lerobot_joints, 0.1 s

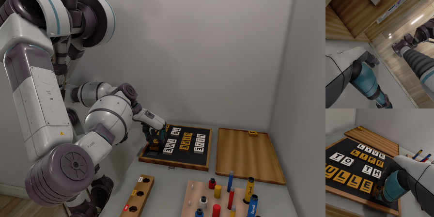R joints 51 36 -87 137 2 -98 97, 382 19 866, 2 14 -99, 100 -9 1, 6, tips 20 38 153, 25 74 155, 9 55 81. L joints -31 6 0 140 0 -110 0, 62 233 768, -77 10 -63, -63 -2 78, 119, tips 21 14 152, 30 -130 154, 6 -130 154. Torso joints 542. Base. Camera 603 -848 1374, -20 91 -36, 98 22 1
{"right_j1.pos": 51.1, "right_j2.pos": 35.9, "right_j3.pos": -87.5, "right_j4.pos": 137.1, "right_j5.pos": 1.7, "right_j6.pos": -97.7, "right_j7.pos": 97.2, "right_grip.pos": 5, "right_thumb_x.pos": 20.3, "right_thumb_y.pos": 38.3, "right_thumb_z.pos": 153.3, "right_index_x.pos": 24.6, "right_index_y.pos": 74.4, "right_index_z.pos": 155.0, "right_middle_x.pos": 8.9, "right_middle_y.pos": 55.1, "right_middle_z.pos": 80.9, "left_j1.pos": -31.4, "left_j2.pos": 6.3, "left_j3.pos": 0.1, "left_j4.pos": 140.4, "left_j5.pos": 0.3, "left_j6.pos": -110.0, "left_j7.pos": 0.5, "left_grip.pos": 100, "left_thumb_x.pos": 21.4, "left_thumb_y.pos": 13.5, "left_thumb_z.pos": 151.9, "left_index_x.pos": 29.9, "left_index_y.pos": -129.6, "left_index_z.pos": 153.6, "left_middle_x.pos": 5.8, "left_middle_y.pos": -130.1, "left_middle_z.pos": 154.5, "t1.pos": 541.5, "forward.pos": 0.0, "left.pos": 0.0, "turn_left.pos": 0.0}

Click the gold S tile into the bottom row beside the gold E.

{"right_j1.pos": 51.1, "right_j2.pos": 35.9, "right_j3.pos": -87.5, "right_j4.pos": 137.1, "right_j5.pos": 1.7, "right_j6.pos": -97.7, "right_j7.pos": 97.1, "right_grip.pos": 7, "right_thumb_x.pos": 21.2, "right_thumb_y.pos": 37.8, "right_thumb_z.pos": 153.3, "right_index_x.pos": 23.0, "right_index_y.pos": 78.5, "right_index_z.pos": 155.0, "right_middle_x.pos": 8.9, "right_middle_y.pos": 54.4, "right_middle_z.pos": 87.9, "left_j1.pos": -31.4, "left_j2.pos": 6.3, "left_j3.pos": 0.0, "left_j4.pos": 140.3, "left_j5.pos": 0.2, "left_j6.pos": -110.0, "left_j7.pos": 0.5, "left_grip.pos": 100, "left_thumb_x.pos": 21.3, "left_thumb_y.pos": 13.5, "left_thumb_z.pos": 151.9, "left_index_x.pos": 30.0, "left_index_y.pos": -129.5, "left_index_z.pos": 153.6, "left_middle_x.pos": 5.8, "left_middle_y.pos": -130.1, "left_middle_z.pos": 154.5, "t1.pos": 541.7, "forward.pos": 0.0, "left.pos": -0.1, "turn_left.pos": 0.0}
